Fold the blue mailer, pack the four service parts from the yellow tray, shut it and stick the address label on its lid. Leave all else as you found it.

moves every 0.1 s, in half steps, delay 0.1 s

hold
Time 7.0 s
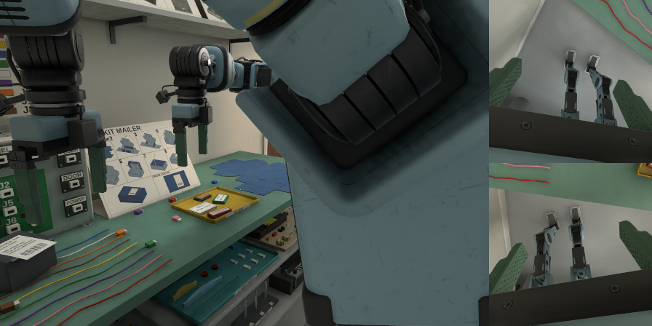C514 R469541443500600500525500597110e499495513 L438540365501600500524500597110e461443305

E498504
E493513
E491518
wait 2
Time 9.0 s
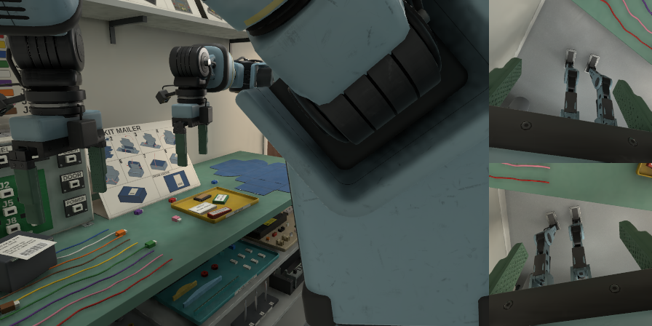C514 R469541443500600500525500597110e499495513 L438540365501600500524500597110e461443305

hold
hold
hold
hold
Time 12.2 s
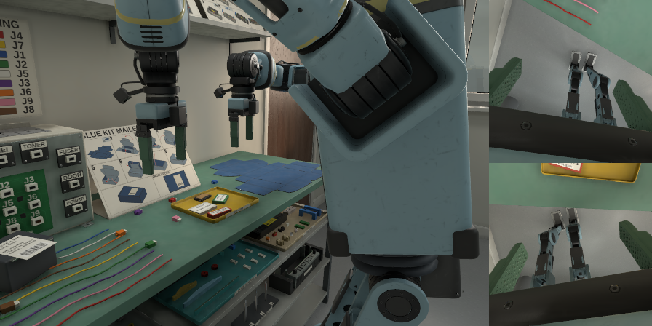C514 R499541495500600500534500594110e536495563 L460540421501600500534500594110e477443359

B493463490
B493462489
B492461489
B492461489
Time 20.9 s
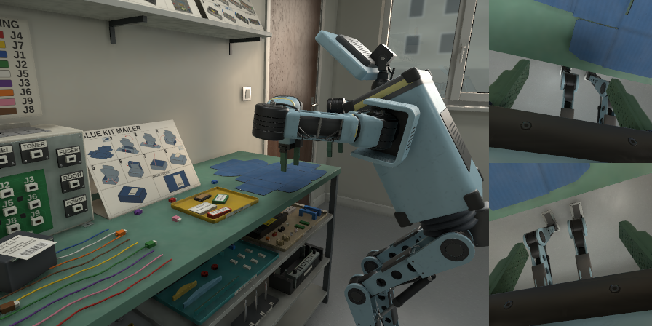C514 R603580618507600494564500577106e643552679 L542581558501600500557499582086e517526485

R555520498460554460500e590496520 L486568529507502495500
R549512493460556460500 L489550520506502498500
R536502489461556462500 L492526510
R525492487464558462494 L498508504
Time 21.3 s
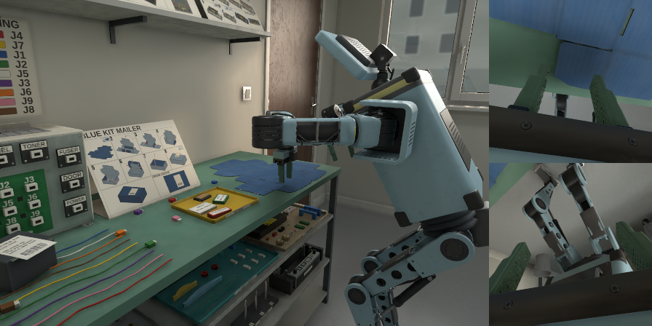C514 R615584617526587459588495547103e662550684 L539595564505600505558493581050e516533488

R512484489465560464500
R499480491464560466500
R487476495464560466500
R476472500464562466495e558486496
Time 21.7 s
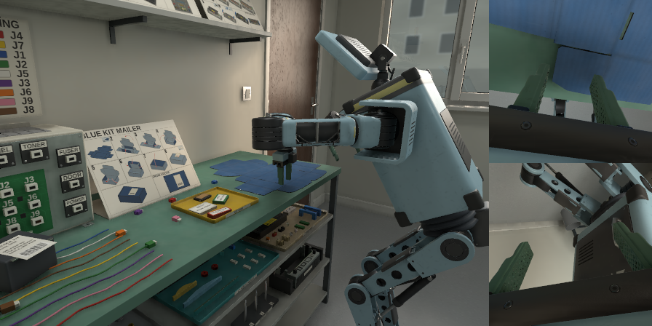C514 R618581615521564426597477508097e677552684 L539596564505600506558492581050e516534488

R465470505465562468500
R455468512467562467497
R448468520465562468500
R442468526464562469500
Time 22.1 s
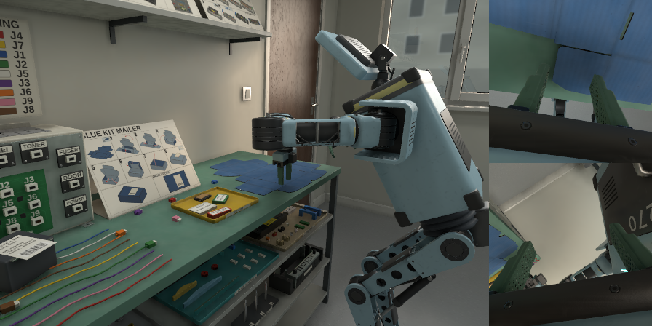C514 R610574616494539408582450473089e688549683 L539596564505600506558492581050e516534488

R437468532464560469500
R432470538464558469495
R429472545462556470500
R430474549460556472497
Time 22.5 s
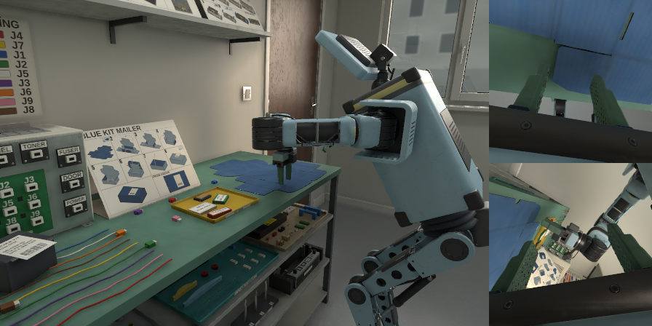C514 R596567623458519411550423460084e695548682 L539596564505600506558492581050e516534488

R432476553458554471500
R435478553455552471500
R435482553453552472500
R438488551453548472495
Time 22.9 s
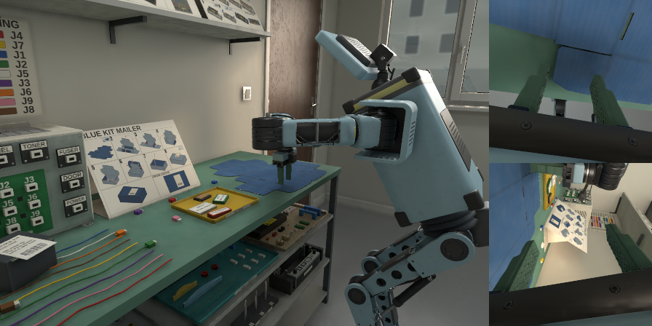C514 R581561634428507431515404475081e696548681 L539596564505600506558492581050e516534488

R441492549450546471500
R443496545448544471497
R449502538448540471500
R454508532447538469497
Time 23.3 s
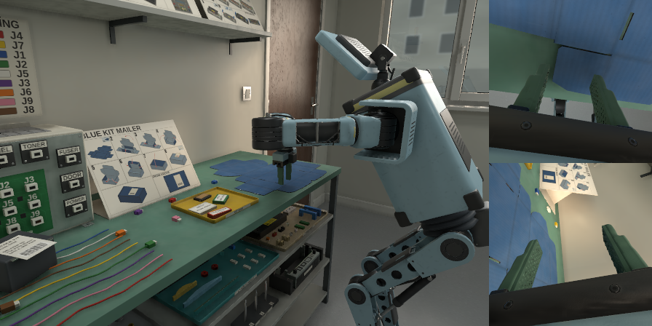C514 R567560646409504458490401512073e693550682 L539596564505600506558492581050e516534488

R459516522444536469500
R464522515445536468500e465512505
R469528507446534465500e459514504
R476534500446532465495e456510504
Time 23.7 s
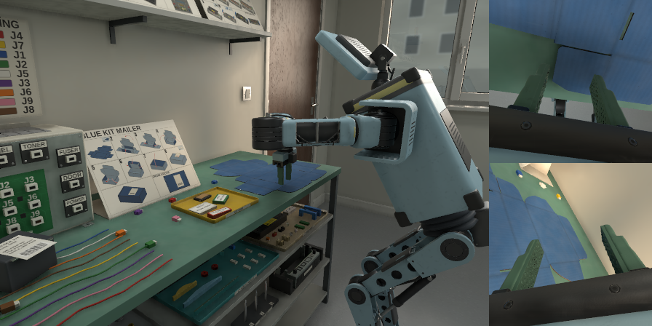C514 R558563651403515481477421556070e685550683 L539596564505600506558493581050e516534488

R484540494447534464500
R491546487447532459497
R501548480448532458500
R510550476453534455500
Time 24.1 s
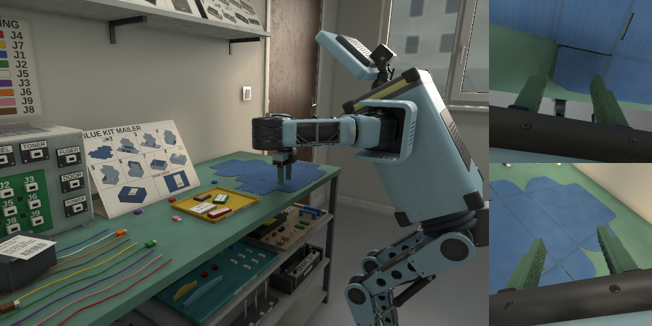C514 R554572650408538493477459588062e676552684 L539596564505600506558493581050e516534488

R522554472457534452500e453500499
R533554470459536448495
R543550470462538446500
R553548470466538445497
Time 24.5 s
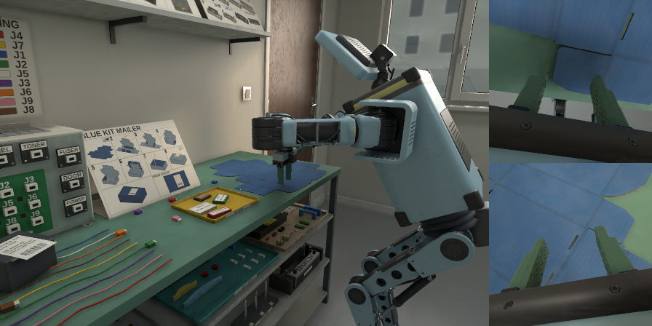C514 R559584644427568498494498600057e666553684 L539596564505600506558493581050e516534488

R562542474471540445500
R573534475475542444497e466494497
R580526478481542442500e467486499
R582518481484542443500
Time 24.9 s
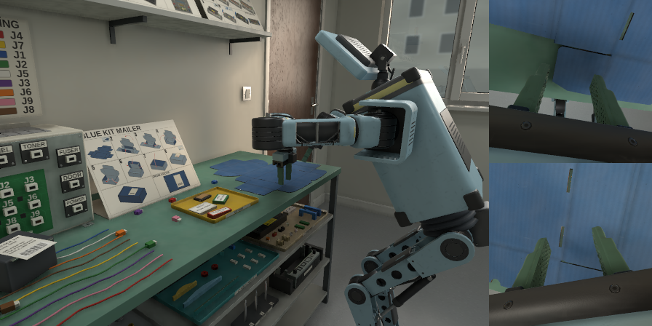C514 R573593638460592497528516595051e658553683 L539596564505600506558493581050e516534488

R568510486488534452500
R550504492493524466500
R525502497497512482500
hold
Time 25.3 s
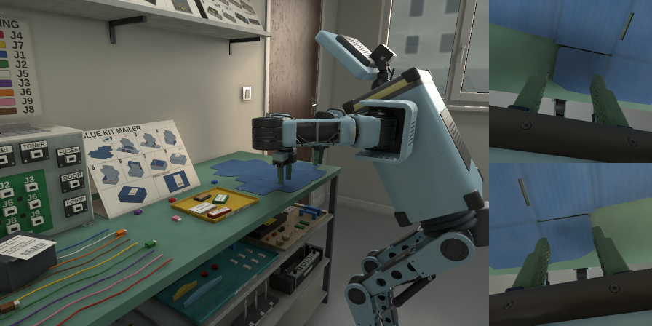C514 R588596635493600495556508582051e654552682 L539596564505600506558492581050e516534488

R501500502
hold
R500500500
hold
R501514502 L500514497
R506536505499502498500 L504536495
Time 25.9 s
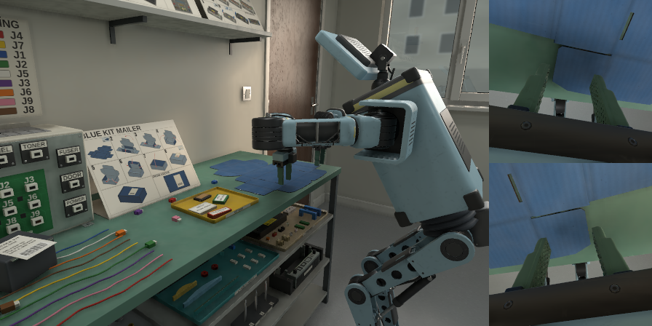C514 R589596635496600495558507581051e653552682 L539596564505600506558492581050e516534488

R507544507 L504544495
R505534504500500500500 L503536498
R501522502 L500524500
R500518500 L500518500
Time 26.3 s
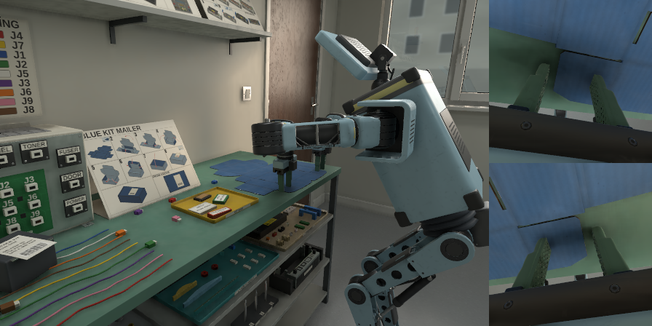C514 R590603636496600494558507581051e656555682 L540604564505600506558493581050e516538488

R500522500 L500518500
hold
L500518500
hold
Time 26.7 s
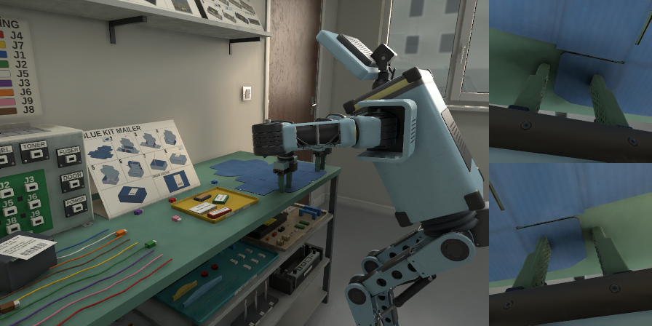C514 R590603636496600496558505581051e655556682 L540604563503600505558494581049e516538488

hold
R492514489 L507512510
R487508478 L515508518
R487500478 L517500520
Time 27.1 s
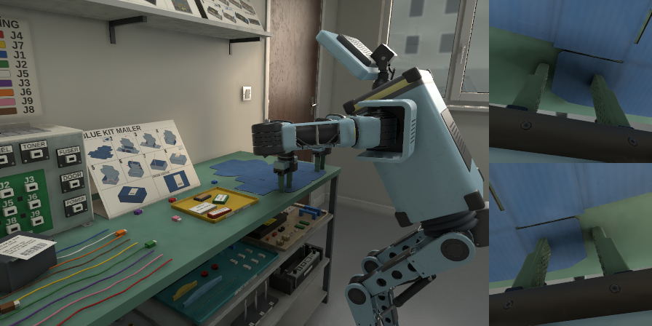C514 R589603635497600496558505581052e654556682 L540604564503600504558495582052e516538489

R491492484495500503497 L513492515
R493482490 L508482511
R492472489 L508472511
R490468485 L510468515
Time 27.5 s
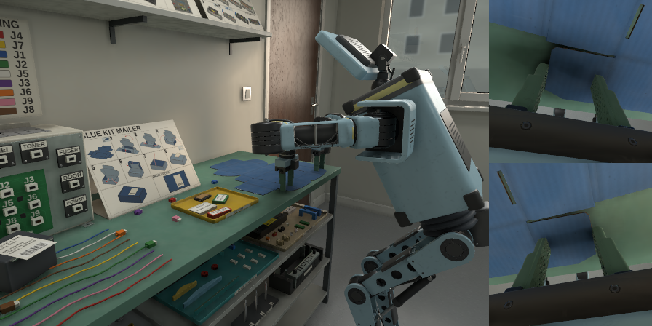C514 R588601634497600496559505581052e652556681 L541602566503600504557495582052e516538491

R487468482e480482499 L513468518e500480510
R483468475 L516468523
R480470472495498503489 L520470528507500495488
R477476470487498509500 L521474529515502490500
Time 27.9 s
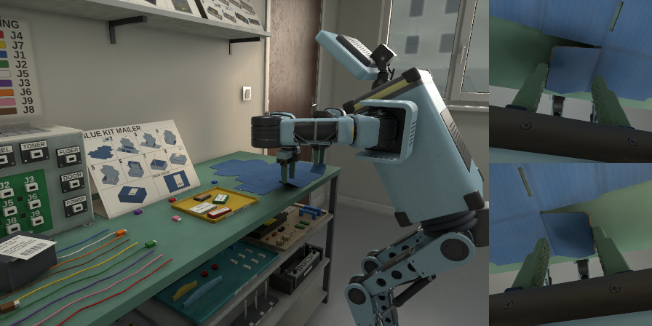C514 R587593631497600496559505581052e648552681 L543594568503600504557495582052e515534494

R475484468477500516500 L524482534523502484500
R470496460471500521500 L529494541528500480500
R465506454471500521500 L532504546528500478500
R462518449471498521500 L535518549527502479500
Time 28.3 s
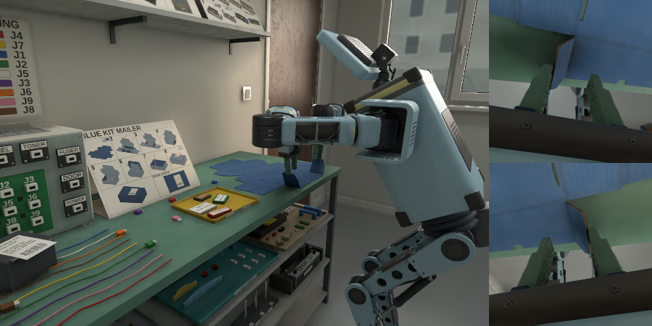C514 R583586626488598484558520579043e648551681 L547587574511598518556479580041e516533492

R462530449471498518500 L535530549525502480500
R465546454476500514500 L533544547521500481500e501536509
R468558459484500509500 L530556543514500485500e502538516
R469542463490500507500 L526542540
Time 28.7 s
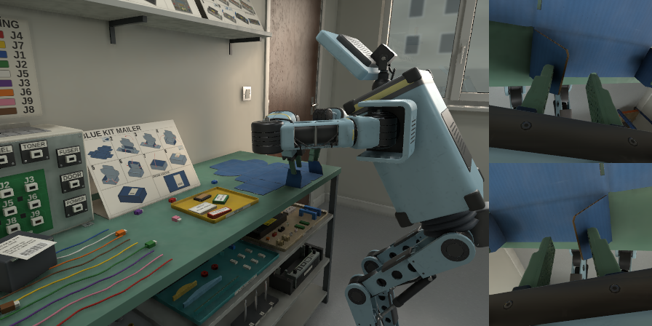C514 R576590616478592468554539575041e647557680 L554591583523592531553461575040e516537493

R479532471496500505500 L524532527
R489536478 L518536519
R491534487 L509534513
R494522495 L503520508
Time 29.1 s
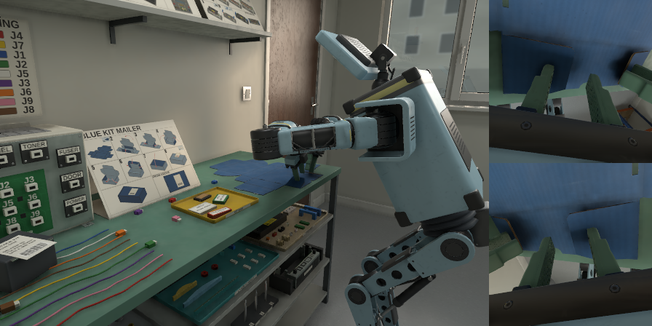C514 R572598610476591466553542574041e644563676 L558598589525591534552458574040e516544499

R500504500 L500502500
R505476507503500498500 L495474493497500502500
R512442516510500493500e484456512 L488440484490500507500
R521416529516500488500e476434514 L477416470484500512500
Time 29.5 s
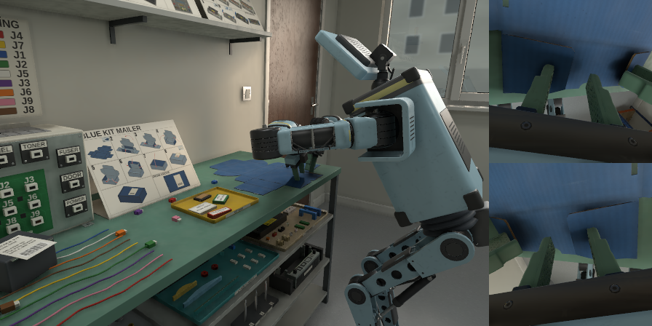C514 R572595611477592468553539575041e644563676 L557595588523592532553460575040e516543500

R527414545520500483513e480430514 L467416460479500515513e498428497
R519446569517500486500 L441448458480500514500e500448483
R511482592513500491522 L415482462487500509518e502478464
R506502603511500492500 L403500463490500507500
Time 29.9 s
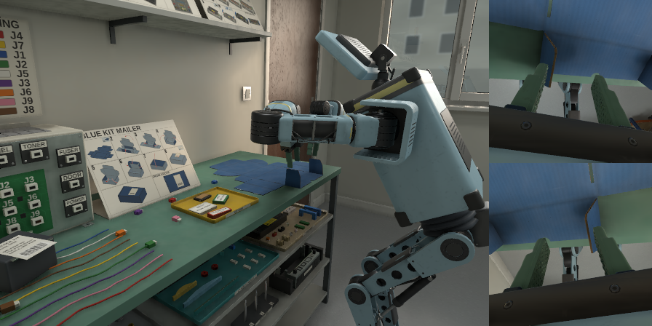C514 R577581623486597480557524579061e641550679 L547581580514597520556476579060e515531498

R504506603509500491513 L403506463490500507513
R504512600510500493500 L404514465490500507500
R504524600510500493514 L405524466490500507514
R503538595510500493500 L410538470490500507500
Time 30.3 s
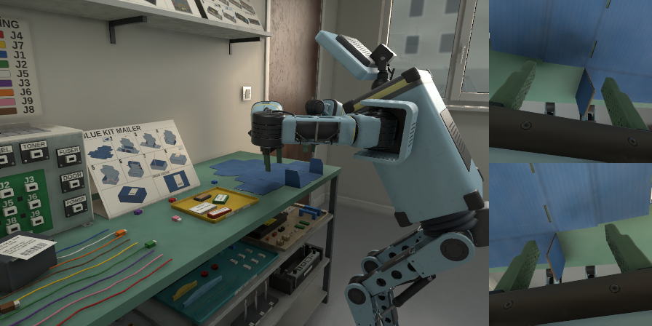C514 R577583646491599488558515580086e650547683 L526583572510599513557484580086e516531490

R501546585510500493507 L420546473490500507507e501508494
R500544566508500494500 L436544479493500507500
R498536543507500495500 L458536488495500506500
R499520523 L479522495
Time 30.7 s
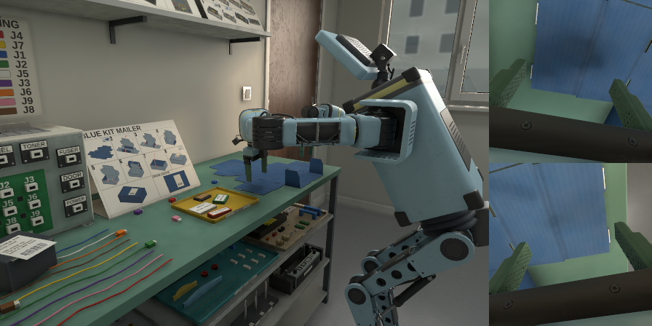C514 R577592662496600493558508581100e654549683 L510592567505600507558491581100e516533487

R499506506
hold
hold
hold
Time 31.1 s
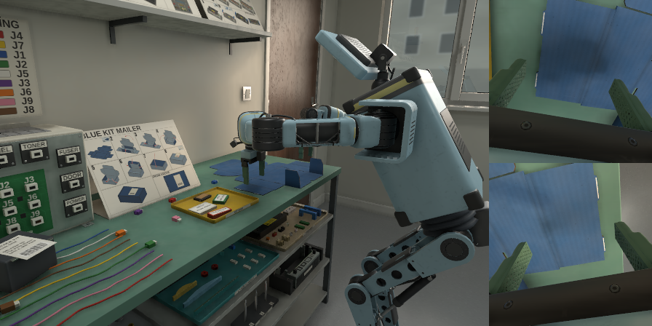C514 R577593664496600494558507581100e654549683 L509594567504600506558493581100e516534488

R499526498 L497526502
R499548498 L496548505
R499546498 L498548504
R499530498 L498530501
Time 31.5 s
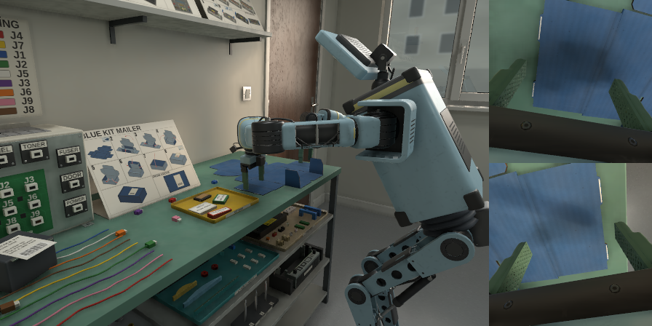C514 R577600664497600494558507581100e654552683 L508601567505600506558493581100e516537489

R500520500 L502520499
R499514498 L502514503
R493512490 L508512511
R486508480498500501500e489502498 L515508518
